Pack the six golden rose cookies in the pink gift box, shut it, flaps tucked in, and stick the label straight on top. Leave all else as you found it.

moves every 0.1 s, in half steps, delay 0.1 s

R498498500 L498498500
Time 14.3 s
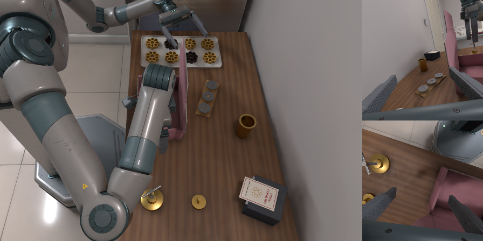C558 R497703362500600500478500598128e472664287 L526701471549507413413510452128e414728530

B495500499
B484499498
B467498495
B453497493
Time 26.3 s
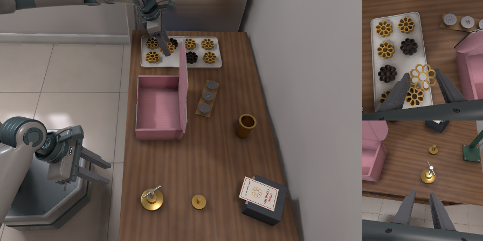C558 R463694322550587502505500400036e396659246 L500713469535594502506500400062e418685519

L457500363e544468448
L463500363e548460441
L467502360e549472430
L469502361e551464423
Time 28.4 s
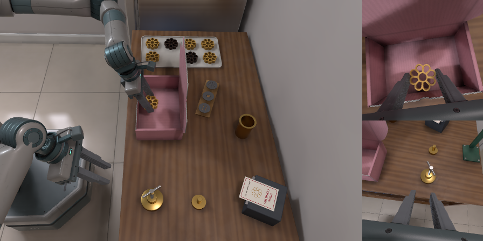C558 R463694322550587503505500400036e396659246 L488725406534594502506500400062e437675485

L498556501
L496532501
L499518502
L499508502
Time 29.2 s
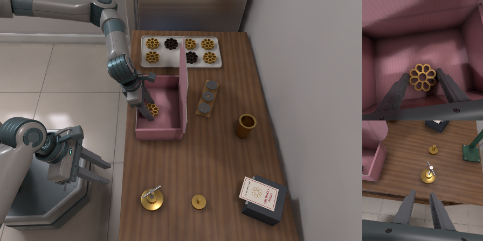C558 R463694322550587503505500400036e396659246 L488737406535594502506500400070e436682485

L496496501
L496474501
L496444501
L499404502
L498380507
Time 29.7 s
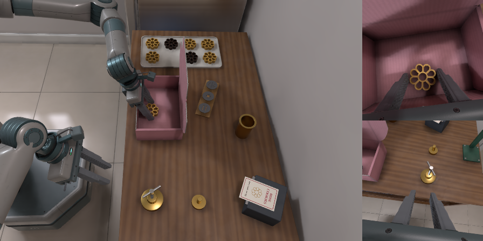C558 R463694322550587503505500400036e396659246 L488734406535594502506500400070e436680485

L497382534499500498500
L496400568500500494500
L496432605501500489500
L497458630501500487500
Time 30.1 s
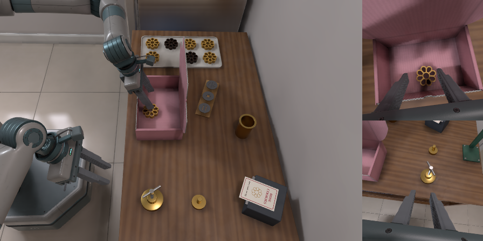C558 R463694321550587503505500400036e396659246 L488717410536593502506500400070e437671488

L503476643501500487500
L508486647501500489503
L517492647500500492500
L521496648500500492500
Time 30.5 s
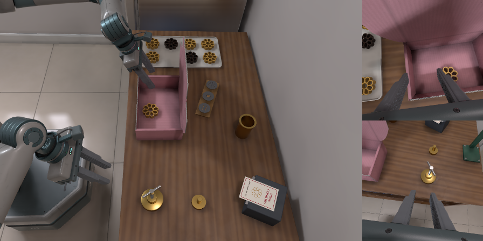C558 R463694322550587503505500400036e396659246 L488712427541591502506499400070e430669506

L525496647500500492500e430494605
L525498649502500493503
L527496648502500493500
L529498646500500494500
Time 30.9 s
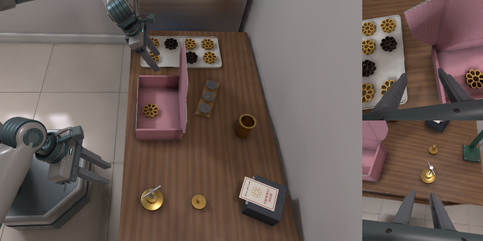C558 R463694322550587503505500400036e396659246 L492712452546589502505499400076e419669523

L535498644500500494500
L544500641500500494500
L562500630
L579502619501498496503
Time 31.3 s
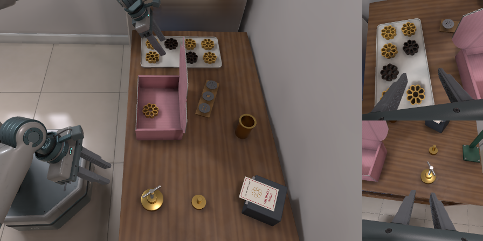C558 R463694322550586503505500400036e396660246 L497712475548588502505499400076e408668535

L597508601
L608518588
L610538579
L602554575501500498500
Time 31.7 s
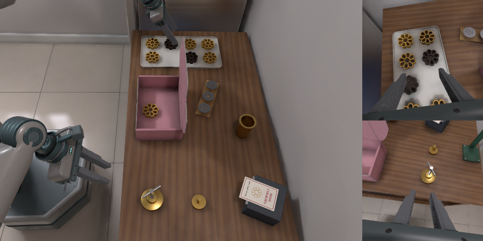C558 R463694322550587502505500400036e396660246 L511713492549587502506499400079e407669536

L585560565e535518461
L563554553
L538536533
hold
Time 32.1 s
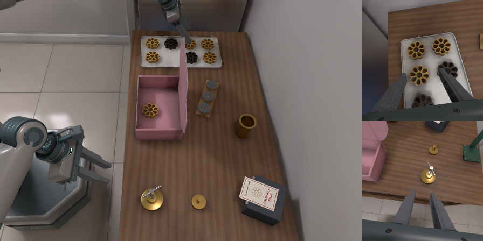C558 R463694322550587502505500400036e396659246 L525721502549587502505499400079e412671531

hold
hold
hold
hold
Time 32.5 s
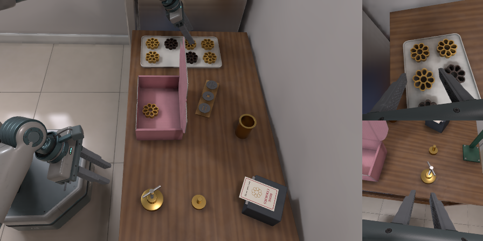C558 R463694322550587502505500400036e396659246 L528724505550587502506500400079e413672530

hold
hold
L499498498
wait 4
L496522501500500500497
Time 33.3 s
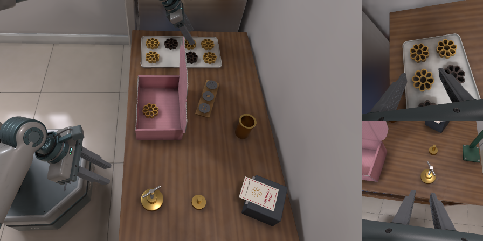C558 R463694322550587502505500400036e396659246 L528724504550587503506500400079e413672529

L495546504500500500496
L495564504
L497562503
L499546502
